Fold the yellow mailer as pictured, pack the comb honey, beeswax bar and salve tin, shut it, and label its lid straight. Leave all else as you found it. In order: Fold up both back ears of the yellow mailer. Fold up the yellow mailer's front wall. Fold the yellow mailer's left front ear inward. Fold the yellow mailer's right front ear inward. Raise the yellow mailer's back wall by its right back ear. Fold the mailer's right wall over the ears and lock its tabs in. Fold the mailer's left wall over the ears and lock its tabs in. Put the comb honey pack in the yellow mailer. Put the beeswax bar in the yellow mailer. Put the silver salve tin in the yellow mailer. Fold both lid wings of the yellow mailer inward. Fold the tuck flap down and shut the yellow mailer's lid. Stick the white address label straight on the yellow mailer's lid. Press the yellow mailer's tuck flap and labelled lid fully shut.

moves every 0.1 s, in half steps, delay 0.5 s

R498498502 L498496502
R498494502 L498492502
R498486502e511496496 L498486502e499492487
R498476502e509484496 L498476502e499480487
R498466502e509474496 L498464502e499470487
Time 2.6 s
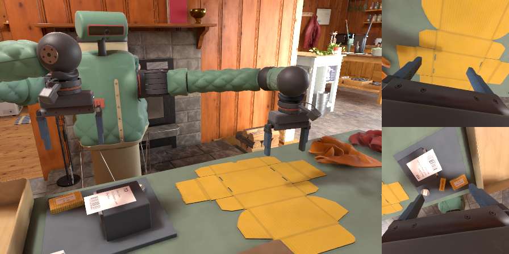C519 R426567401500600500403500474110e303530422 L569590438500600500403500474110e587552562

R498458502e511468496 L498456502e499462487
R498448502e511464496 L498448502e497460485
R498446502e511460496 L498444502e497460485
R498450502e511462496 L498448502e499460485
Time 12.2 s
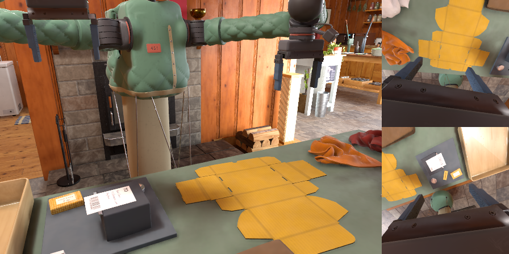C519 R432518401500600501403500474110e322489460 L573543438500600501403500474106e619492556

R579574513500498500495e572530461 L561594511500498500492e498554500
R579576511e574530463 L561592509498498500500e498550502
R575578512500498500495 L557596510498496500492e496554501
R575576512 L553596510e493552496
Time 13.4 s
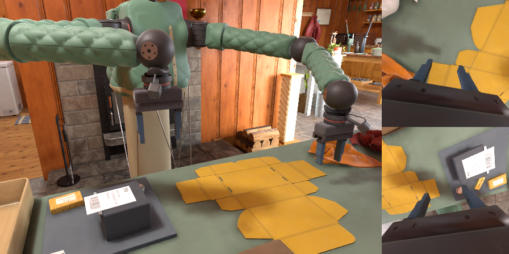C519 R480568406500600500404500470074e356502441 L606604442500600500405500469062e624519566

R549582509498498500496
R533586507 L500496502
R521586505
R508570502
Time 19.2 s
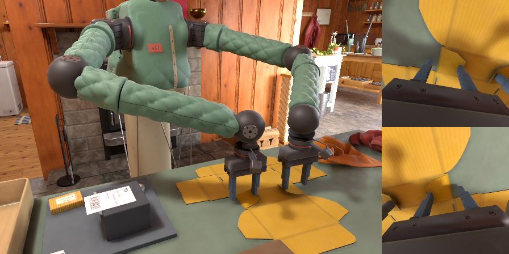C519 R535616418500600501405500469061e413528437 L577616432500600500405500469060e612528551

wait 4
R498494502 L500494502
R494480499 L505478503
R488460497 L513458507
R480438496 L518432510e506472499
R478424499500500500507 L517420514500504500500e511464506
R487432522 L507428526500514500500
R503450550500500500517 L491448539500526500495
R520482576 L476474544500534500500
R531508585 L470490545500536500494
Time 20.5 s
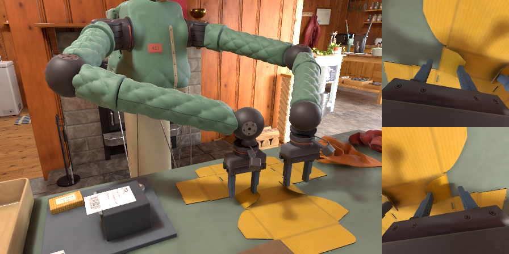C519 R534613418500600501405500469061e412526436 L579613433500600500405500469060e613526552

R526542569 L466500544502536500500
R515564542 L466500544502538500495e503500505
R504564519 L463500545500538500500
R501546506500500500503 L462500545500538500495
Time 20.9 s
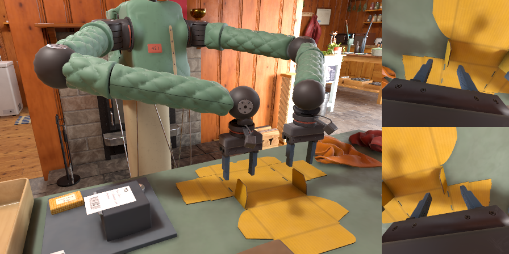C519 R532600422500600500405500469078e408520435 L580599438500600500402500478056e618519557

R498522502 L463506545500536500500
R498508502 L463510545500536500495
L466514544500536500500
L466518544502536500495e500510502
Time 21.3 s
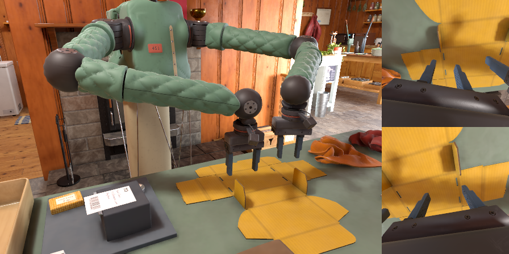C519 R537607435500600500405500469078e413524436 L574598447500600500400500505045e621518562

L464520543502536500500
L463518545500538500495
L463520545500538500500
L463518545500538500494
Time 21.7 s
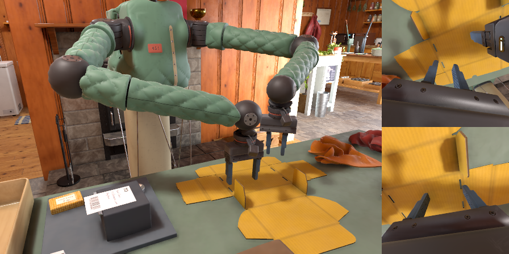C519 R537614436500600500405500469081e414528437 L567600456500600499405501531035e624518566

L464518543500536500500
L466520544500536500495e498510500
L463520545502536500500e498506498
Re510502502 L463520545500538500496
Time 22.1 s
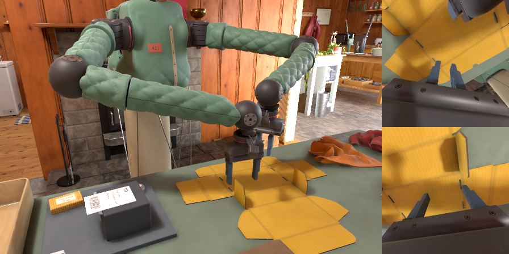C519 R537614436500600500405500469081e414528437 L560604465500600500417500556025e625519569

L464520543500538500500
L466520544500536500500
L469516538500532498500
L475512531500524498500
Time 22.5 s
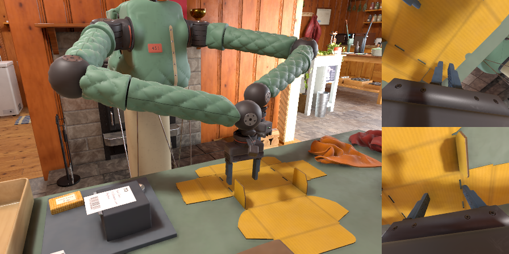C519 R537614436500600500405500469081e414528437 L553609474500600499435500576014e626521572

L484506517502514500500
L494500507500504500503
L498496500500500500503
L498496500500500500490
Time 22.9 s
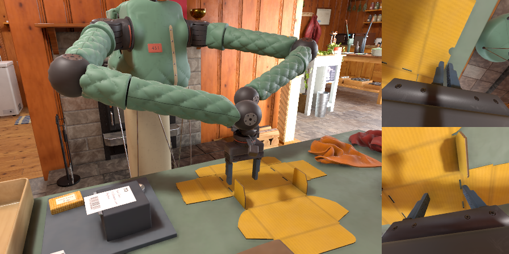C519 R537614436500600500405500469081e414527437 L546613483500600500458500591009e627522573

hold
hold
hold
R498510500498500498500 L500510502
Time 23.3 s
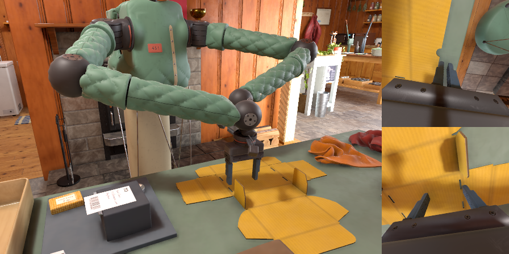C519 R537614436500600500405500469081e414527437 L542616487500600500469500595010e627523573

R498524500 L502522500
R498528502 L500524498
R500522502 L498516498
R498518502 L498506502
R498518502
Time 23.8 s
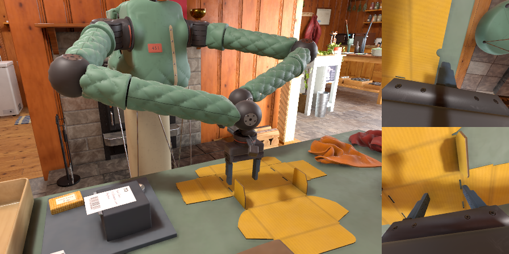C519 R537614436500600500405500469081e414527437 L542615487500600500469500595000e627523573

R498526502
R498532502
R498534502 L501500494
L505500489
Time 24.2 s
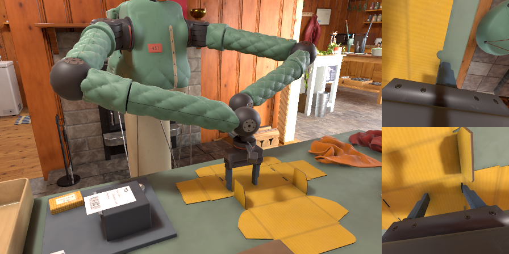C519 R537619436500600500405500469081e415530437 L543620487500600500469500595000e626525573

L505500487
L503498486
hold
L501496494
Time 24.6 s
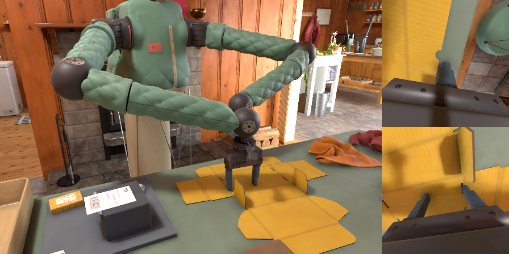C519 R537620436501600499405500469080e415530437 L542620487500600500469500595000e626525573

L502486492
L502474492
L503464488e503480497
L501462486e501480494
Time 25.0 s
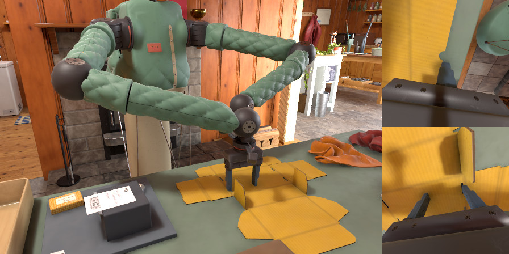C519 R537620436500600500405500469080e415531437 L543620485500600500469500595000e625526572

L500466490e502486498
L497476497e502492500
L494500511498500502500e501504504
L491524523
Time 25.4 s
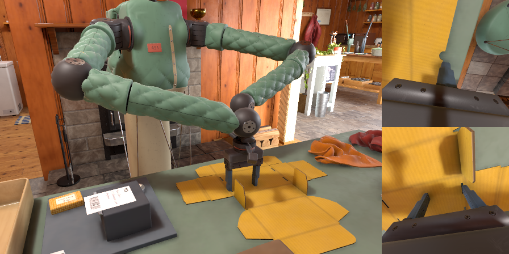C519 R537620436500600500405500469080e415531437 L544618485500600501469499595000e625525571

L494536519
L496532507
L499516494
L503504486
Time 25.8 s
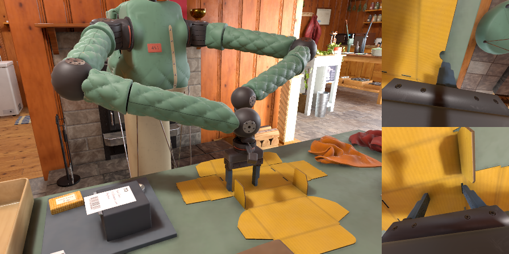C519 R537620436500600500405500469080e415531437 L544613484500600501468500595000e626521571

L506488483
L506478483
L507470479
L508464473
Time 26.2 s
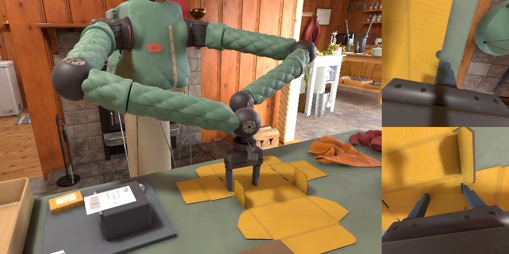C519 R537620436500600500405500469080e415531437 L543619487500600500468500595000e626525573

L509458467
L513454460e496474483
L522458454
L532468450
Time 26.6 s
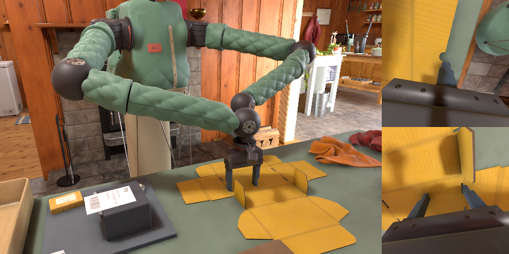C519 R537620436500600500405500470080e415531437 L544618484499600501469499595000e626524572

L546484449
L556496451
L557504455
L554510459e493502486
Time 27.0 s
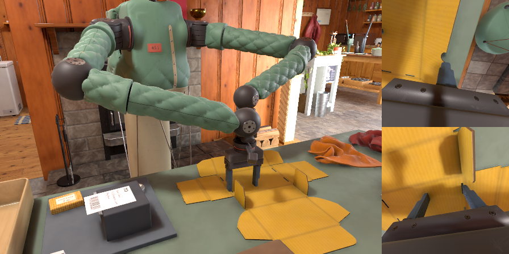C519 R538620435501600499405500470081e415531437 L545610480499600502469498595000e625520570

L549522464
L542530468
L528538473
L517538479
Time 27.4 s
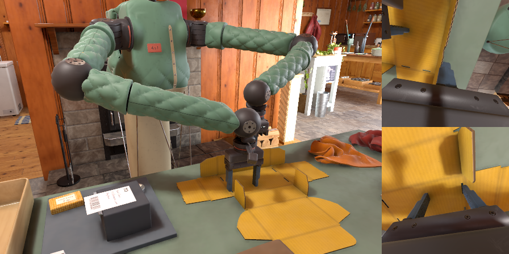C519 R538620435501600499404500470081e416531437 L553606470499600501469499595000e625518568

L511530486
hold
hold
hold
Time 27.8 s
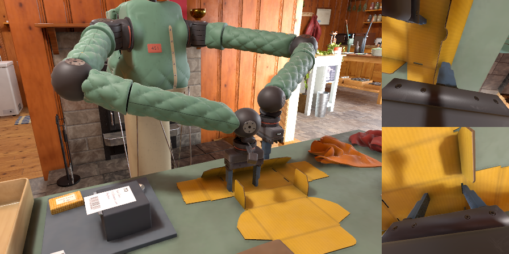C519 R538620435501600499405500470081e415531437 L563610462499600500469499595000e624519567

hold
hold
hold
hold
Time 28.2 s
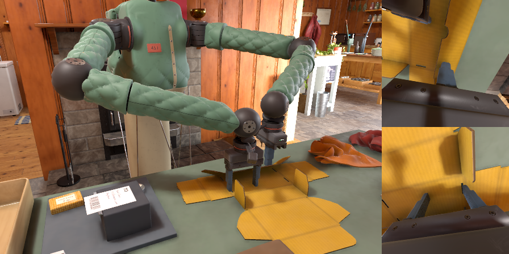C519 R538620435501600499404500470081e416531438 L564613460499600500469499595000e623521565

hold
L508508502
L504494509
L502478517499496496500
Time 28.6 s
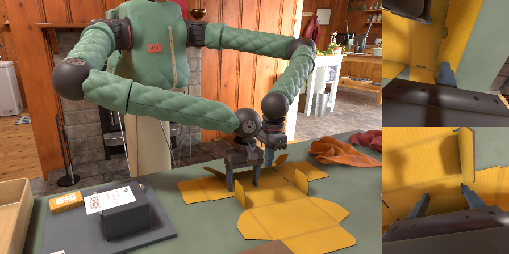C519 R538620435501600499404500470081e416531438 L564613459498600500469499595000e623521565

L497470524500488498500
L492470525500476498500
L490474528500468498500e506490510
L489478530500464500500e508488512
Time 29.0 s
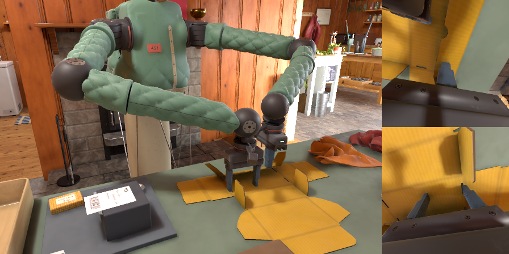C519 R538620435501600499404500470080e416531437 L564614459498600500469499595000e623522565

L487482532500462500500e507496514
L486488534500462500500
L486492536500460500500
L488496536500460500500
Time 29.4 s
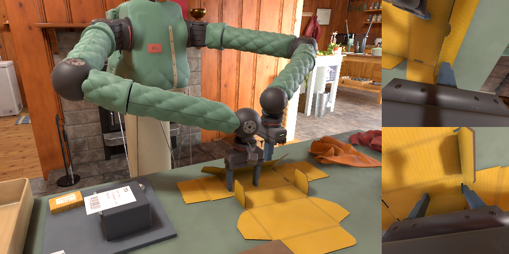C519 R538620435501600499404500470080e415531437 L564609463499600500461500592000e625519568

L490500537500462500500
L494504538500462500500
L496506538502462500500e508506520
L499508534500464500500
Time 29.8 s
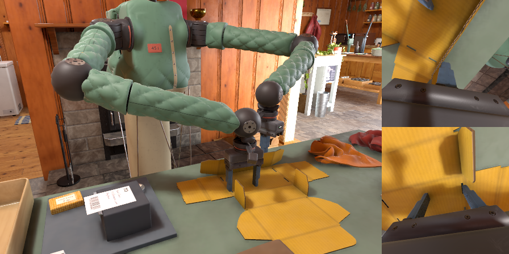C519 R538620435501600499404500470080e415531437 L562605469500600500438500579000e627517572

L506510528498462500500
L510512521498462502500
L518512512496462501500
L521514505494464501500
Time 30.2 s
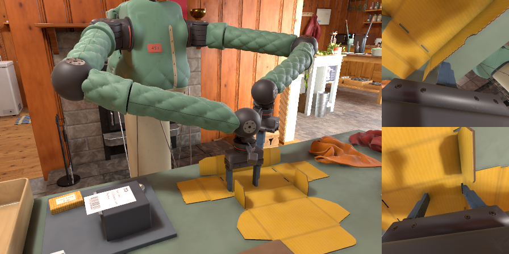C519 R538620435501600499404500470080e415531437 L560606477500600499418500558000e629519578

L522514503492464500500
L521514505492464500500
L523514505492464500500e504512519
L522514503494464499500e503508513
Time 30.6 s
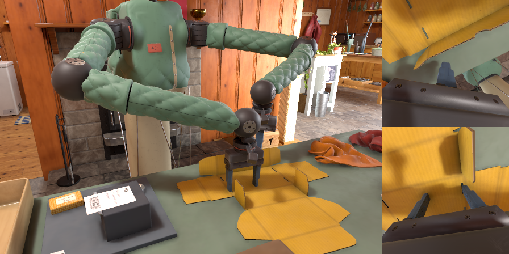C519 R538620435501600499404500470080e415531437 L561608483500600498406500533000e631521584

L524516503494462499500
L521514505494464501500
L520512504494468501500
L516508503494474499500
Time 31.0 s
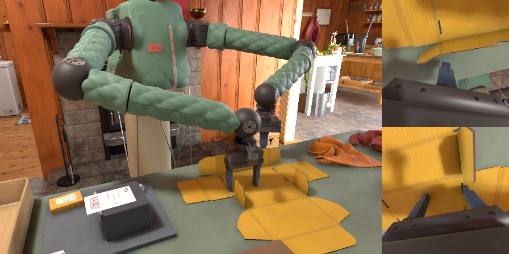C519 R538620435501600499404500470080e415531437 L566611484500600493400501507000e633524590

L508506502496486499500
hold
hold
hold
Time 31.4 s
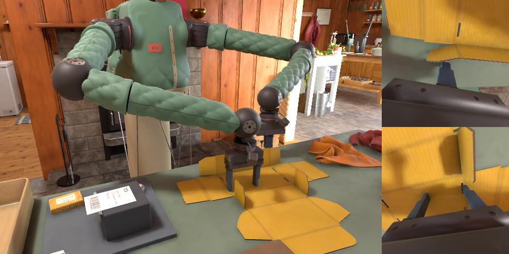C519 R538620435501600499404500470080e415531437 L571615485503599489402500480000e634526594

hold
L511502488
L522506474500502498500
L531506460e492498470
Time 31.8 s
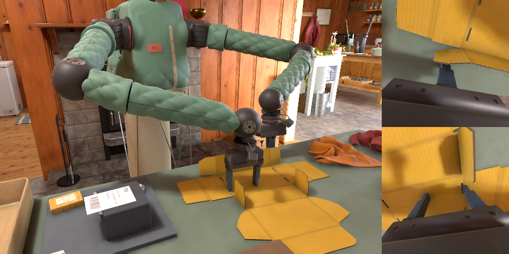C519 R538620435501600499405500470080e415531437 L574616485504599487405500469000e634528596

L533504452500502500500
L525500442
L514500437
L494498433
L477498438
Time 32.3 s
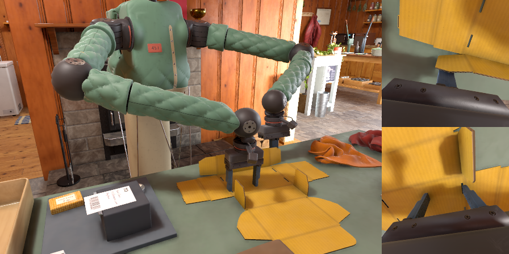C519 R538620435501600499405500470080e415531437 L577617482505599487405500470000e634528595

L456498447e472508432
L443498461
L433496479
L433496498
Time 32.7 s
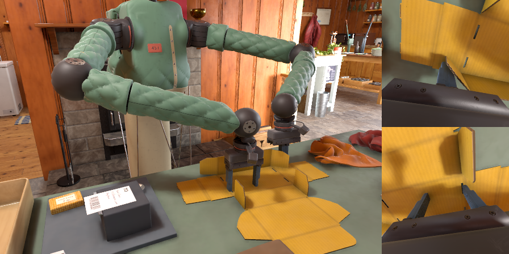C519 R538620435501600499405500470080e415531437 L582618469504599487405500470000e631528588

L440498513
L452500522
L474500517
hold
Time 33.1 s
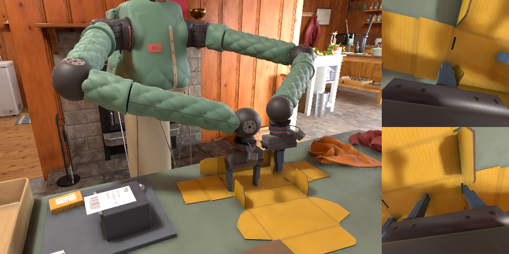C519 R538620435501600499405500470080e415531437 L572618459504599487405500470000e627529576

hold
hold
hold
hold
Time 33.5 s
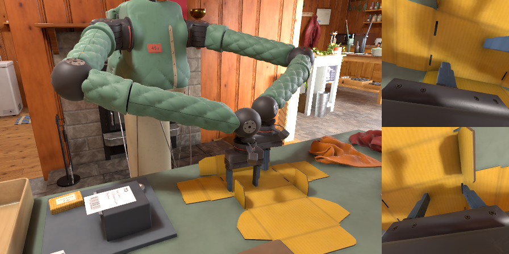C519 R538620435501600499405500470080e415531437 L561618462504599487405500470000e625531572

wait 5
L500498500
L512498490e496498491
L529498482e496492489
L547498484e500494498
R495530505 L559498492
R495516505 L562496507
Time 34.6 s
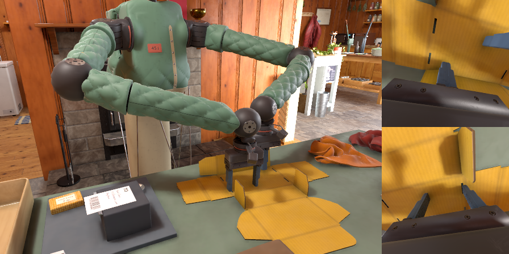C519 R538620435501600499405500470080e415531437 L561618462504599487405500470000e625531572

R497498505 L556496516502500500516
R495472505500498500500 L550496513512500503500
R491446504500500498500 L548492504521500507539
R471432512497502497500 L539490498519500506500
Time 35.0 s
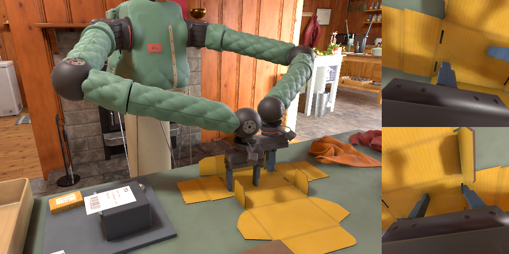C519 R538620435501600499405500470080e415531437 L568618459504599487405500470000e625530572

R448434523495500497486 L531494499512500503524
R429442536490500498500 L525502497
R420450540490500498467 L521508496
R417454541490500498500 L513514497e490510481
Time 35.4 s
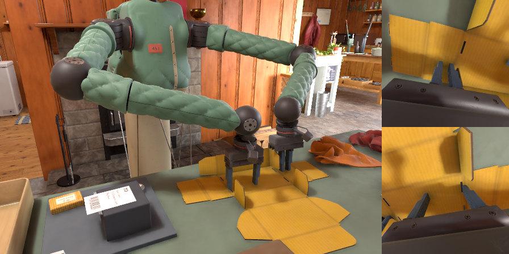C519 R537616435500600500405500470081e415530437 L581618461502600493405500470025e628529578

R419458544491500496472 L504518499
R429466560492500498500e447482501 L498518500
R449484575494500499481e473496502 L498522502
R472514580e500516502 L500524502
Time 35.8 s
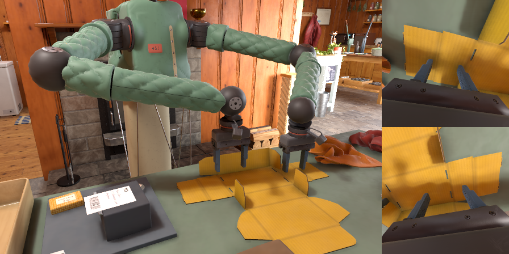C519 R526603441502600494404500471068e403522435 L588618460500600500405500470060e627528576

R488548573500500500489e520532502
R497576540e521548505
R499586512e519548506
R496576499e511542506
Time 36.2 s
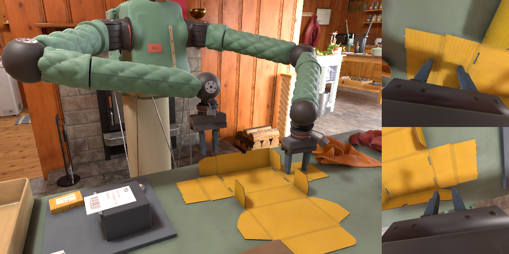C519 R511595452505599487404501470020e388517435 L589620460500600500405500470060e627528576

R499552496 L498524502
R498524498
hold
hold
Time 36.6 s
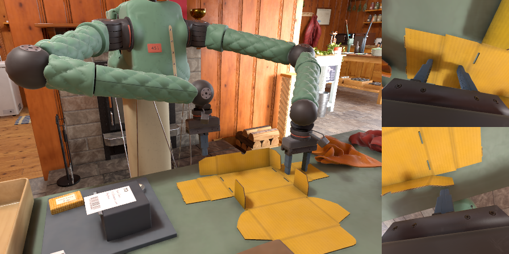C519 R508606464505599487404501471000e388522436 L589620460500600500405500470060e626529575

hold
R497502485500500502500
R495508468
R497508450
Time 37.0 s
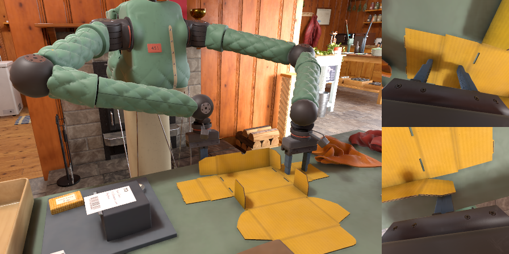C519 R508616463505599487404501471000e389528437 L589620460500600500405500470060e626528575

R503502441
R516498438
R530498445
R546498459
R557496472
